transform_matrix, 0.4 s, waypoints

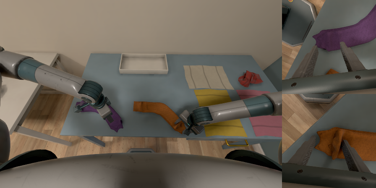R 332 -262 837, 8 6 -100, 77 63 10, 71. L 363 190 959, 0 -1 -100, 78 63 0, 60. Base. Head 0 58. Camera 124 -1 1584, 53 0 -85, 0 -100 0
right matrix: -0.635 0.769 0.076 0.332 0.773 0.631 0.065 -0.262 0.002 0.100 -0.995 0.837; gripper: 0.071
left matrix: -0.629 0.777 0.003 0.363 0.777 0.629 -0.006 0.190 -0.007 -0.002 -1.000 0.959; gripper: 0.060
base: 0.000 0.000 0.000
head: 0.000 1.012

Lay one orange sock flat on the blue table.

right matrix: -0.635 0.771 0.048 0.332 0.772 0.634 0.043 -0.261 0.003 0.064 -0.998 0.835
left matrix: -0.629 0.777 0.003 0.362 0.777 0.629 -0.007 0.190 -0.007 -0.002 -1.000 0.959
head: 0.002 1.011
